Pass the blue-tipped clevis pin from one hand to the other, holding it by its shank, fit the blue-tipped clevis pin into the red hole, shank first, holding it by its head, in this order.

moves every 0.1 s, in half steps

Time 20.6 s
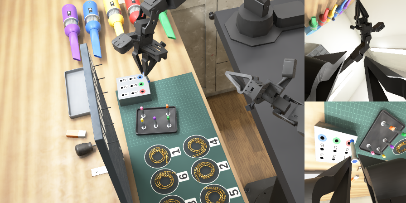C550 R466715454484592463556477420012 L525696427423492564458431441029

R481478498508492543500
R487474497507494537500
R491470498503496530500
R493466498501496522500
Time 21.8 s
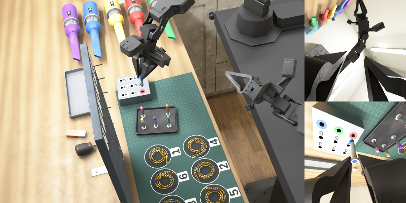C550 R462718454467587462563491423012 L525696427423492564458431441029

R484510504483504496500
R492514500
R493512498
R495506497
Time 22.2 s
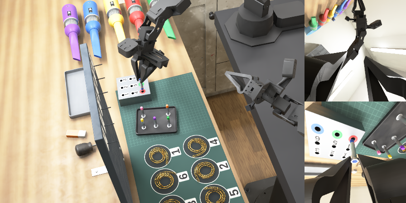C550 R461722454469585458562485423012 L525696427423492564458431441029

hold
hold
hold
hold
R496482491
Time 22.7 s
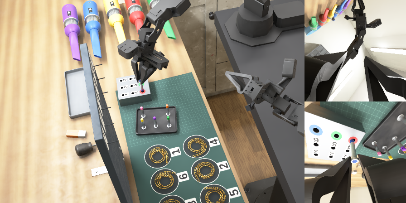C550 R461723454469585458562485423012 L525696427423492564458431441029

R496476484
R497474480
hold
hold
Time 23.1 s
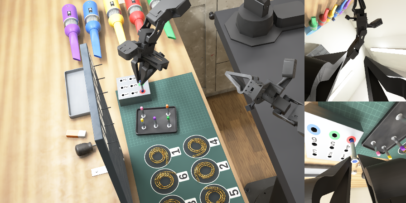C550 R461723453469586459562485423012 L525696427423492564458431441029

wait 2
R491476496
R488478501
R486478503
hold
R486478503495502505500
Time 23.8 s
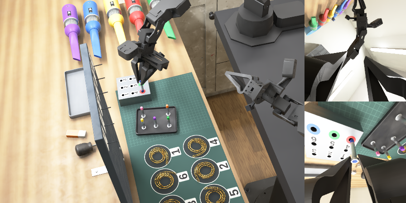C550 R461723453470586459562485423012 L525695427423492564458431441029

hold
hold
hold
R495482503
R497486505
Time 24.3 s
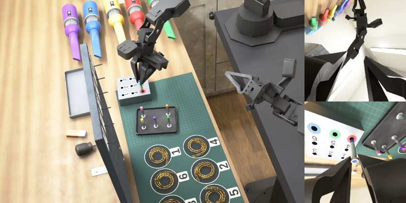C550 R461722453469586458562485423012 L525695427423492564458431441029

R497490505
R497492503
R497494503
R497498503
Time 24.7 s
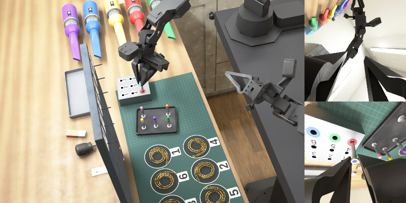C550 R461725454469585458562485423012 L525695427423492564458431441029

R496496501
hold
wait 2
R496490499
R493494496
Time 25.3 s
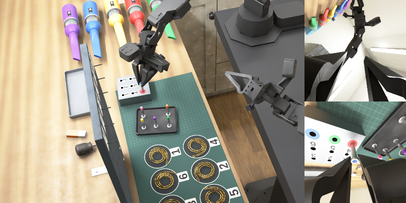C550 R461725454468585458562485423012 L525695427423492564458431441029

R492496494
R490500494
R493506496
R497514497
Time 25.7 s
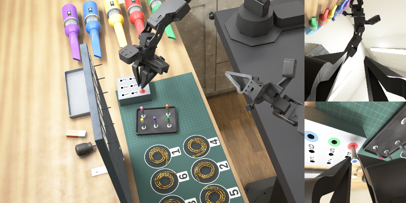C550 R461727454469585458562485423012 L525695427423492564458431441029

R500516500
R500514500
R500508500
R500504500
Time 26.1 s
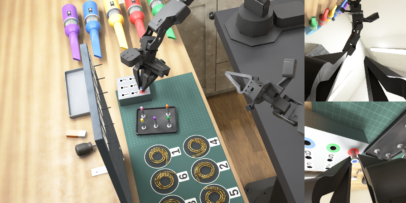C550 R461731454468585458562485423012 L525695427423492564458431441029

hold
R502502500
hold
hold
R502502500500500500520
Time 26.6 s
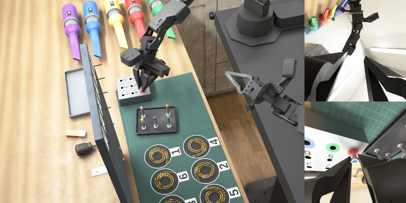C550 R461731454467584457562485423012 L525695427423492564458431441029

hold
hold
hold
R499476494
R498448492
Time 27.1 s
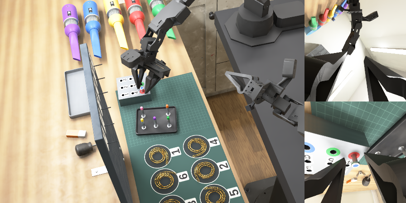C550 R461732454468585458561485423032 L525695427423492564458431441029

R499424496
R497400505
R501382514
R505374521
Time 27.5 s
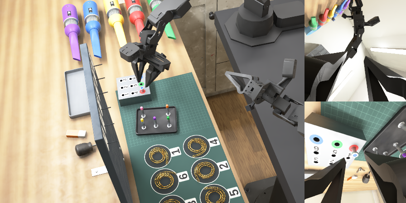C550 R463724456471587459562485423032 L525695427423492564458431441029

R507376529
R509384529
R508396525
R507412519
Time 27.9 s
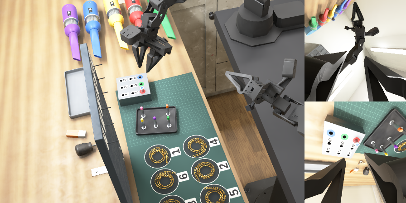C550 R466713460471587459562485423032 L525695427423492564458431441029

R501428514
R498442509
hold
hold
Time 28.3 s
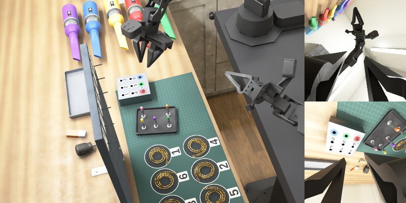C550 R467710461471587459562485423032 L525695427423492564458431441029

hold
hold
hold
hold
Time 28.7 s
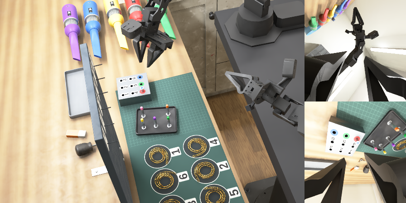C550 R467710461471586459562485423032 L525695427423492564458431441029

hold
hold
hold
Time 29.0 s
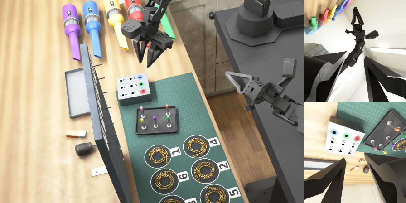C550 R467710461471586459562485423032 L525695427423492564458431441029

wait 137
L499464496
done
